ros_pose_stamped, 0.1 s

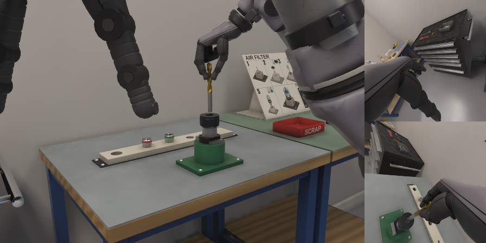R 476 -373 245, 10 -2 -99, 98 -17 11, 3, tips 15 36 124, 21 54 126, 5 54 125, -12 42 56, -28 39 51. L 560 272 291, 0 0 -100, -100 0 0, 96, tips 15 12 123, 26 -105 124, 5 -106 125, -16 -106 122, -40 -102 103. Base. Camera 451 490 330, 11 -97 -23, -99 -11 -2
right_pose: {position: {x: 0.4757, y: -0.3728, z: 0.2452}, orientation: {x: 0.765, y: 0.642, z: 0.032, w: 0.042}}
right_gripper: {position: 0.0031}
right_thumb: {thumb_x: 0.0149, thumb_y: 0.0360, thumb_z: 0.1239}
right_index: {index_x: 0.0210, index_y: 0.0542, index_z: 0.1256}
right_middle: {middle_x: 0.0050, middle_y: 0.0540, middle_z: 0.1252}
right_ring: {ring_x: -0.0117, ring_y: 0.0421, ring_z: 0.0563}
right_little: {little_x: -0.0276, little_y: 0.0395, little_z: 0.0513}
left_pose: {position: {x: 0.5604, y: 0.2717, z: 0.2915}, orientation: {x: 0.707, y: -0.707, z: 0.000, w: 0.000}}
left_gripper: {position: 0.0960}
left_thumb: {thumb_x: 0.0150, thumb_y: 0.0120, thumb_z: 0.1231}
left_index: {index_x: 0.0259, index_y: -0.1054, index_z: 0.1244}
left_middle: {middle_x: 0.0050, middle_y: -0.1062, middle_z: 0.1253}
left_ring: {ring_x: -0.0161, ring_y: -0.1063, ring_z: 0.1217}
left_little: {little_x: -0.0397, little_y: -0.1020, little_z: 0.1032}
base: {forward: 0.0000, left: 0.0000, turn_left: 0.000}

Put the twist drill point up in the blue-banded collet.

right_pose: {position: {x: 0.4758, y: -0.3728, z: 0.2422}, orientation: {x: 0.765, y: 0.642, z: 0.035, w: 0.045}}
right_gripper: {position: 0.0000}
right_thumb: {thumb_x: 0.0168, thumb_y: 0.0515, thumb_z: 0.1182}
right_index: {index_x: 0.0201, index_y: 0.0446, index_z: 0.1219}
right_middle: {middle_x: 0.0050, middle_y: 0.0464, middle_z: 0.1213}
right_ring: {ring_x: -0.0115, ring_y: 0.0413, ring_z: 0.0568}
right_little: {little_x: -0.0274, little_y: 0.0396, little_z: 0.0512}
left_pose: {position: {x: 0.5602, y: 0.2718, z: 0.2913}, orientation: {x: 0.707, y: -0.707, z: 0.000, w: 0.000}}
base: {forward: 0.0000, left: -0.0001, turn_left: 0.000}
